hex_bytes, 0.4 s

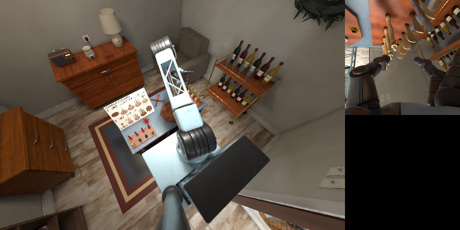R 132 907 912, 61 78 -16, 54 -26 80, 64, tips 0 -45 176, 30 125 157, 0 42 178, -30 125 157. Camera 1150, 0 87 49, 100 0 0

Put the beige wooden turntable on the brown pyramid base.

C2278D6856438882AC944800800800800800800800800800800800800
